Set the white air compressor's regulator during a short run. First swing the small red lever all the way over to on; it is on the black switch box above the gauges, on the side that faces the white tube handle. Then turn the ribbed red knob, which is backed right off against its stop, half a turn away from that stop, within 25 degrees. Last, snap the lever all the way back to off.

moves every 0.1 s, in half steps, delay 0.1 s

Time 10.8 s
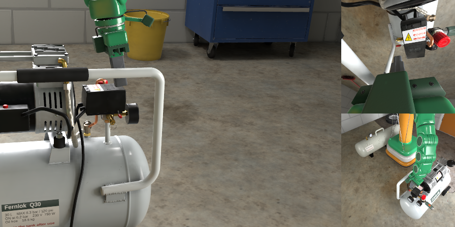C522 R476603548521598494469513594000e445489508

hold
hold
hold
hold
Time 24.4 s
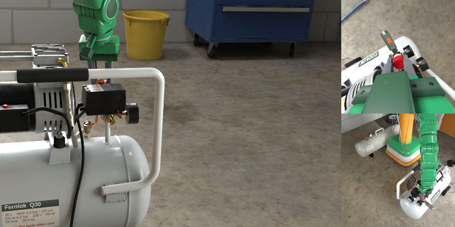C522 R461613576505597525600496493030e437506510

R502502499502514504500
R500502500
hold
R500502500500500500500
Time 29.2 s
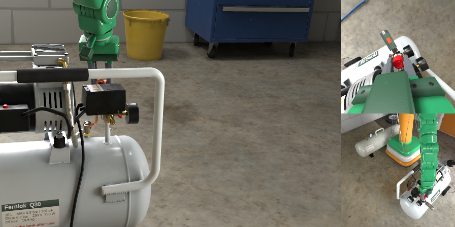C522 R461613576505597525600497493030e436506510

R501500502503520505500
R501500502
hold
hold
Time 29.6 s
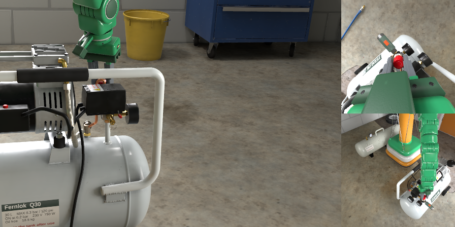C522 R461613576506597525598499479030e435507510

hold
hold
hold
hold
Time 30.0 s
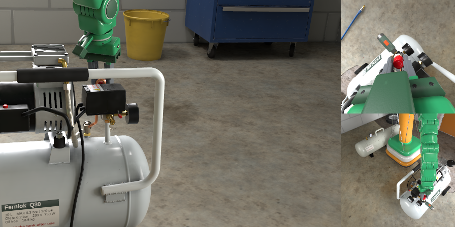C522 R461613576506597525598500479029e435507510

hold
hold
hold
hold
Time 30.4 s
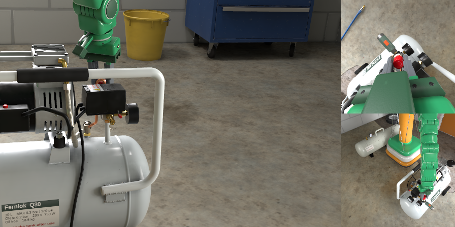C522 R461613576506597525598500479029e435507510

hold
hold
hold
hold
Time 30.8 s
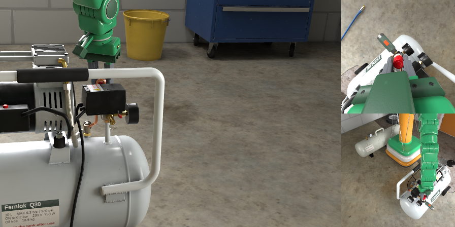C522 R461613576506597525598500478029e435507510

hold
hold
hold
hold
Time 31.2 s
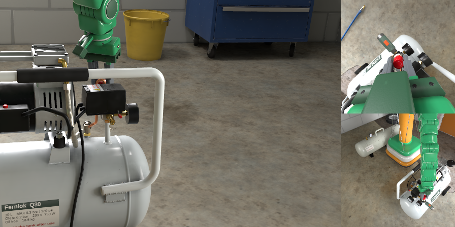C522 R461613576506597525598500478029e435507510

hold
hold
hold
R501500502502500499500
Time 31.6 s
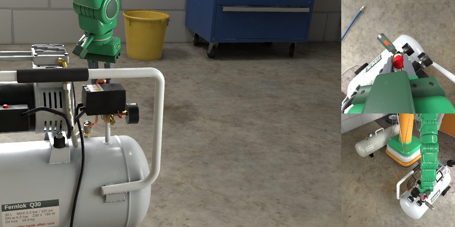C522 R461613576506597525598500478029e435507510

hold
hold
hold
hold
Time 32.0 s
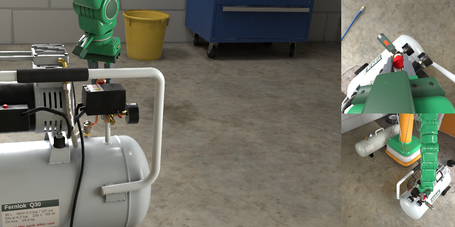C522 R461613576506597525598500478029e435507510

hold
hold
hold
hold
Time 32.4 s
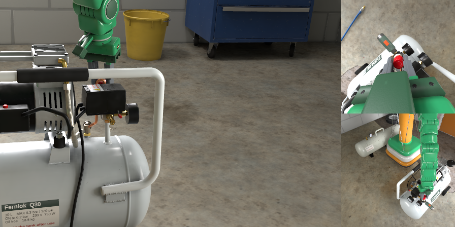C522 R461613576506597525598500478029e435507510

hold
hold
hold
hold
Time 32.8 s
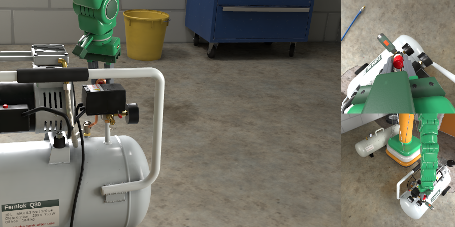C522 R461613576506597525598500478029e435507510

hold
hold
hold
hold
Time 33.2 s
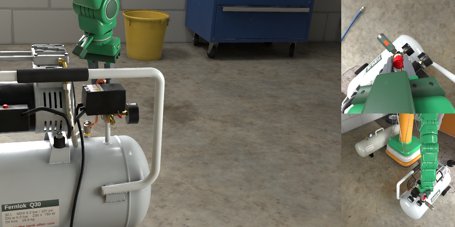C522 R461613576506597525598500478029e435507510

hold
hold
hold
hold
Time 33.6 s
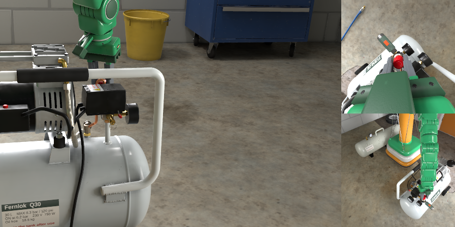C522 R461613576506597525598500478029e435507510

hold
hold
hold
hold
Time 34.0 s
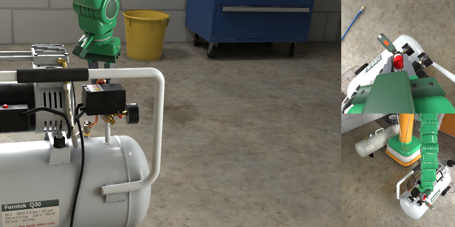C522 R461613576506597525598500478029e435507510

hold
hold
hold
hold
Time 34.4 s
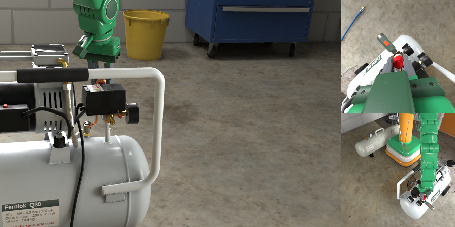C522 R461613576506597525598500478029e435507510

hold
hold
hold
hold
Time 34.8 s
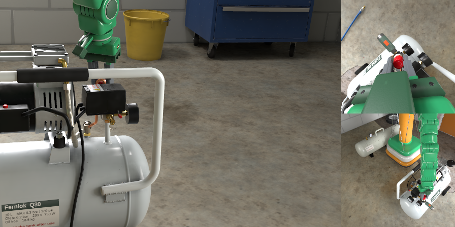C522 R461613576506597525598500478029e435507510

hold
hold
hold
hold
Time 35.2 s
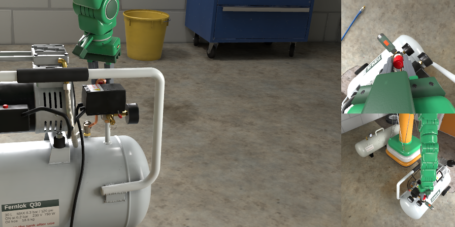C522 R461613576506597525598500478029e435507510

hold
hold
hold
hold
